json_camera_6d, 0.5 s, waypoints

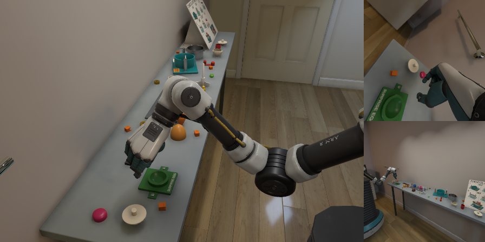R -100 124 732, -30 71 64, -46 48 -75, 17, tips 15 24 124, 16 69 125, 6 43 74, -10 40 66, -22 39 60. Base. Camera 1403, 0 -84 -55
{"arm": {"position": [-0.100, 0.124, 0.732], "rotation": [0.835, 0.520, -0.179, -0.460, 0.482, -0.746], "gripper": 0.017, "thumb": [0.015, 0.024, 0.124], "index": [0.016, 0.069, 0.125], "middle": [0.006, 0.043, 0.074], "ring": [-0.010, 0.040, 0.066], "little": [-0.022, 0.039, 0.060]}, "base": [0.000, 0.000, 0.000]}

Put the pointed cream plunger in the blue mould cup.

{"arm": {"position": [-0.114, 0.182, 0.667], "rotation": [0.786, 0.562, -0.257, -0.552, 0.452, -0.701], "gripper": 0.017, "thumb": [0.015, 0.024, 0.124], "index": [0.015, 0.069, 0.125], "middle": [0.006, 0.043, 0.074], "ring": [-0.010, 0.040, 0.066], "little": [-0.021, 0.039, 0.060]}, "base": [0.000, 0.000, 0.000]}
